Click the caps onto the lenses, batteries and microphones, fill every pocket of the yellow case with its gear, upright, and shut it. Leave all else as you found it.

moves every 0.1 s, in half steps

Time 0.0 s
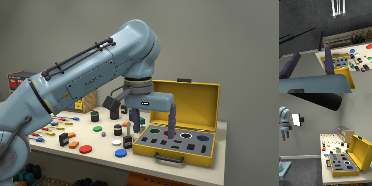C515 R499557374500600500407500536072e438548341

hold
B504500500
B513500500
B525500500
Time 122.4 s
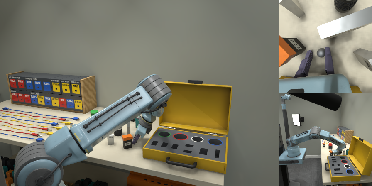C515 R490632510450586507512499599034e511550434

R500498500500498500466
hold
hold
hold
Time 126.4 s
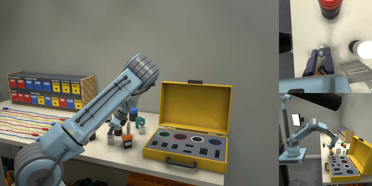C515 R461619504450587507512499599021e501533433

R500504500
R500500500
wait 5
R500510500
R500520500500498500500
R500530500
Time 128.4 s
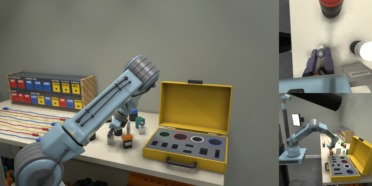C515 R460621504450586506511500599021e501534434

hold
hold
hold
R502498504
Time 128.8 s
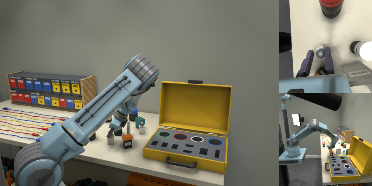C515 R460621504450587506511500599032e501534434

R500494504
R500478504
R496460502500502500503
R479452499501502497500
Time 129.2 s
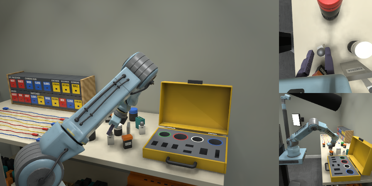C515 R460616505451587506511500599032e499531433

R457454498499504494510e466458494
R427474494499508487500e445452510
R404496492496510482508e423448525
R391504494495510480500e406450535
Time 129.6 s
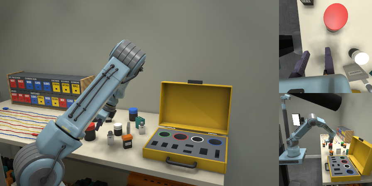C515 R446610504459591507516500599048e488520435

R390506496497510479508e394454538
R396508500496512478500e397464539
R402508504493514477500e397474539
R409508509492516473500e396486542
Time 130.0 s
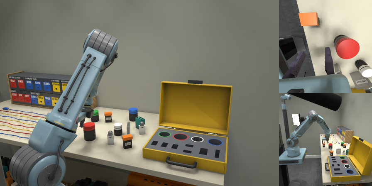C515 R425612503473596507524500597056e465513443

R414508514490518465500e399502547
R431508517489518468500e413512545
R452508516493516475500e430512535
R474504510495510485500
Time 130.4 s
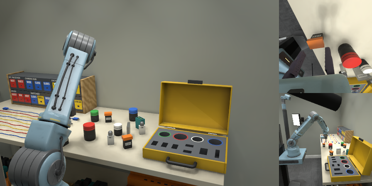C515 R408614507498600502537499593056e446514452

hold
hold
hold
hold
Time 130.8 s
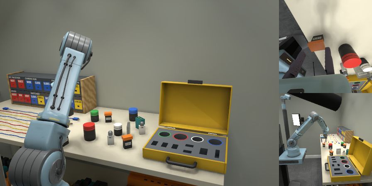C515 R406614507500600501539499592056e444514453

hold
hold
R500512500
R502526499500502500500
R502532499
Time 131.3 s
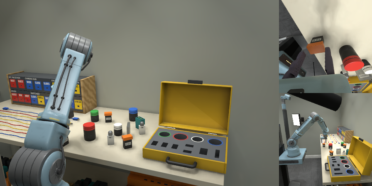C515 R407617507500600501539500592056e444515455

R501528497
R498524496
R497520495
hold
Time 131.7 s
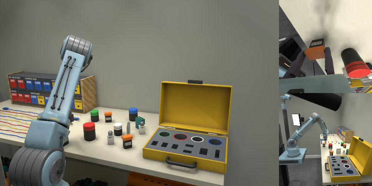C515 R406622506500600501539500592056e443518457

hold
R500500500
R500500500500500500460
R500500500500500500460
R500500500500500500460
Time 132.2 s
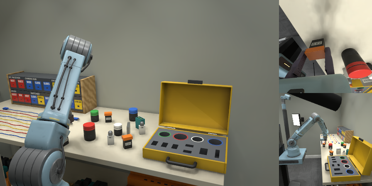C515 R406622506500600501539499592047e443518457

R500500500500500500460
R500500500500500500490
R500500500500500500490
R500500500500500500490
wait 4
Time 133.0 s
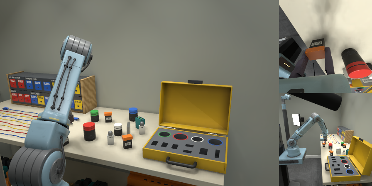C515 R406622506500600501539499592044e443518457

R504480498
R514462496
R543462482
R576474469500498500500e548472456
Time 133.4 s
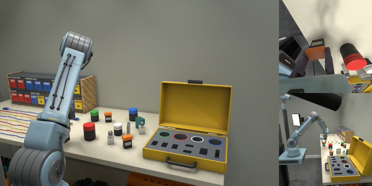C515 R410616504500600501539499592044e445513452

R599482461e560472450
R606486457
R606488457
R609490455498498501500
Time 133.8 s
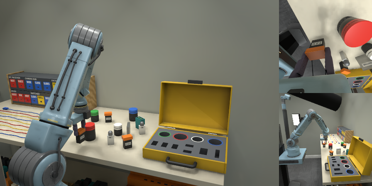C515 R433613496500600501538499592044e457507440

R610490457e553486444
R610488462e552488445
R613486467500500500500e547492449
R612488474500498500500e544496453
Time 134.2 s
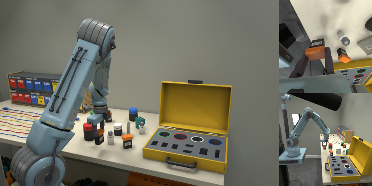C515 R457611487500600501537500593044e468505428

R614488480e545502459
R614486484e546506465
R617486491e546512472
R616488499500498500500e545518479
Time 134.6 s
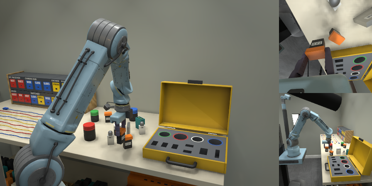C515 R482608484500600501536500593044e478506421

R615488506e547524487
R614486508499498498500e547526491
R607490507
R594494507
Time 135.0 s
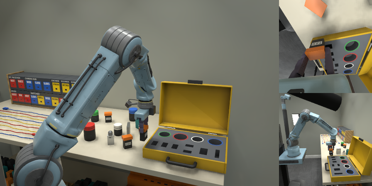C515 R507605486500600500535500594044e489512419

R562506506502498499500
R537518503
R514516502
hold
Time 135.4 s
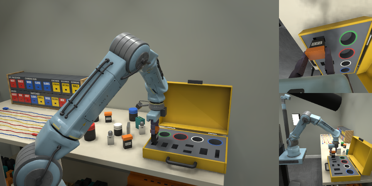C515 R516607487500600501534499594044e493516419

R498500501
hold
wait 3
R500502500
R499506498
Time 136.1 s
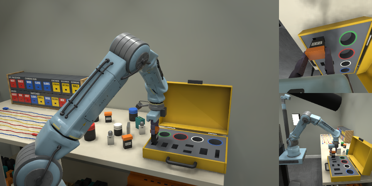C515 R516608487500600501534499594044e493516420

R499510498497502499500
R499510498
R498510501499500498500
R500512500
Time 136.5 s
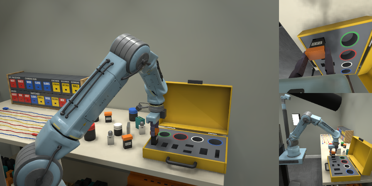C515 R516610486501600500535500594044e493517421

R500512500
R500510500
R499510498
R500510500
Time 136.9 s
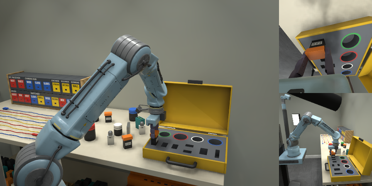C515 R516612486501600500535500594044e494518421

R500510500
R500510500
R500512500
R500512500
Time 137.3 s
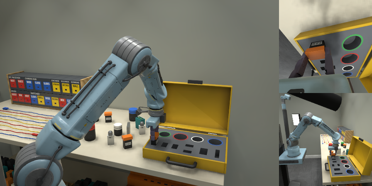C515 R516615486501600500535500594044e495519422

R500510500
R500510500e508508498
R500510500
R502510499
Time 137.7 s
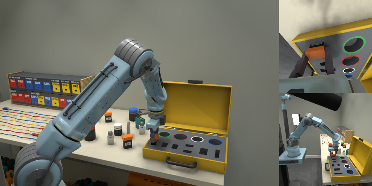C515 R516617486501600500535500594044e496520422

R500508500
hold
hold
R500502500500500500510
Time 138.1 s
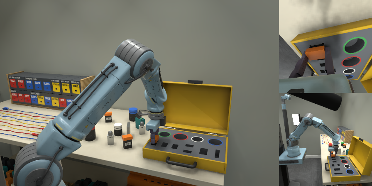C515 R516618487501600500535500594044e496521423

R500502500500500500508
hold
hold
hold
R502498504
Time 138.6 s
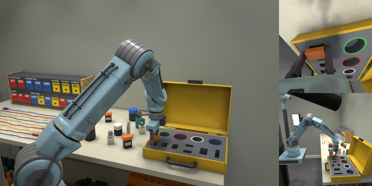C515 R516618487501600500535500594052e496521423

R502486504
R499468503
R482458508500500500504
R453464522
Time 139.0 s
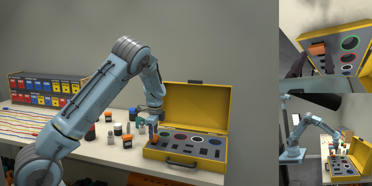C515 R513612488501600500535500594054e494518422

R425476537501500502509
R407488546e465488530
R395496549500502500505e464494537
R393500550
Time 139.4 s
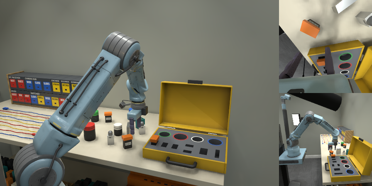C515 R493609498501600500535500593066e486515428

R393500550501500502504
R395500549
R395500549e459504545
R393498550e458508548
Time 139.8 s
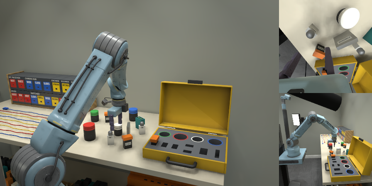C515 R470609508500600500535500594070e477515438

R393498550500502500500e455510550
R393500550e450514550
R399500549e451516547
R406500544e452518544
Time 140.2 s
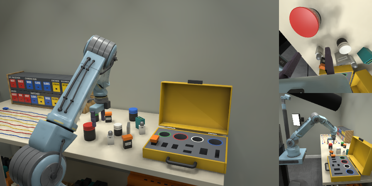C515 R447609519500600500536500593070e466518449

R417498539e456516538
R437500530e467514529
R462500518
R484500508
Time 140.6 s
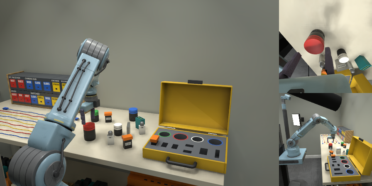C515 R435609524500600500536500593070e459521455

hold
hold
hold
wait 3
R501516497500502500500
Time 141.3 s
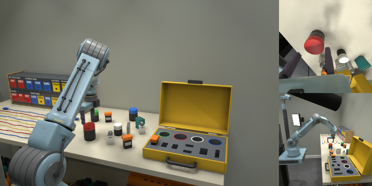C515 R435609524500600500536500593070e458521456

R503530496
R502536499
R500534500
R498530496
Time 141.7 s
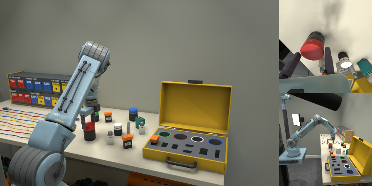C515 R436616524500600500537500593070e459523458

R497524495
R497512495
R499504498
hold
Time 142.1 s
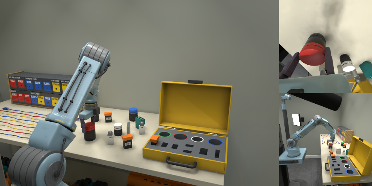C515 R435619523500600501537500593070e459524459

R500500500500500500460
R500500500500500500460
R500500500500500500460
R500500500500500500460
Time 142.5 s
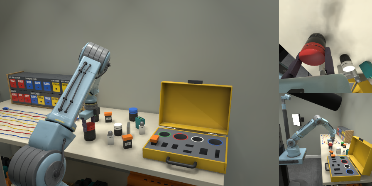C515 R435619523500600501537500593059e459524459

R500500500500500500490
R500500500500500500490
R500500500500500500490
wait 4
R500478500
